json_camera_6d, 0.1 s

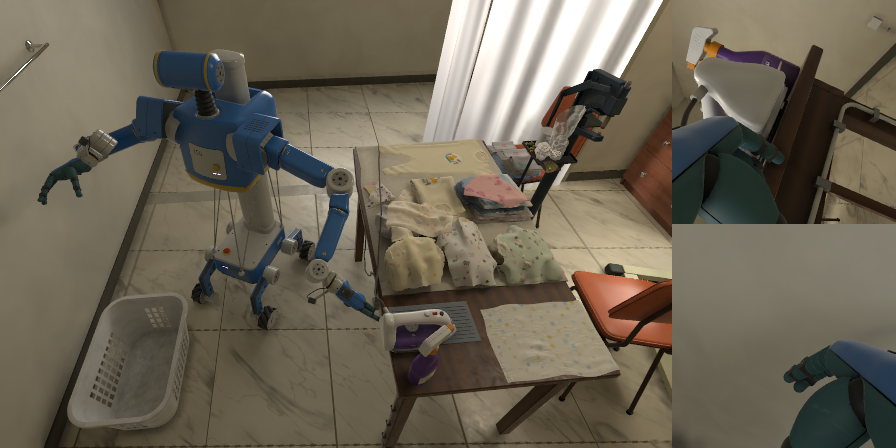R -870 -87 1194, 14 92 -36, -99 15 0, 96, tips 15 -12 123, 21 106 124, 4 106 125. L 107 293 1243, 57 57 59, -62 -17 76, 69, tips 15 12 123, 18 -101 125, 6 -44 74. Base. Camera 1837, 0 -69 -73
{"right": {"position": [-0.870, -0.087, 1.194], "rotation": [-0.054, -0.359, -0.932, -0.989, 0.146, 0.001], "gripper": 0.096, "thumb": [0.015, -0.012, 0.123], "index": [0.021, 0.106, 0.124], "middle": [0.004, 0.106, 0.125]}, "left": {"position": [0.107, 0.293, 1.243], "rotation": [-0.536, 0.805, -0.254, -0.623, -0.174, 0.763], "gripper": 0.069, "thumb": [0.015, 0.012, 0.123], "index": [0.018, -0.101, 0.125], "middle": [0.006, -0.044, 0.074]}, "base": [0.000, 0.000, 0.000]}

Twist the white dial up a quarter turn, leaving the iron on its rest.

{"right": {"position": [-0.870, -0.086, 1.195], "rotation": [-0.054, -0.359, -0.932, -0.989, 0.146, 0.001], "gripper": 0.096, "thumb": [0.015, -0.012, 0.123], "index": [0.021, 0.106, 0.124], "middle": [0.004, 0.106, 0.125]}, "left": {"position": [0.130, 0.278, 1.217], "rotation": [-0.486, 0.700, -0.523, -0.763, -0.048, 0.645], "gripper": 0.072, "thumb": [0.015, 0.012, 0.123], "index": [0.016, -0.106, 0.124], "middle": [0.007, -0.043, 0.074]}, "base": [0.000, 0.000, -0.001]}
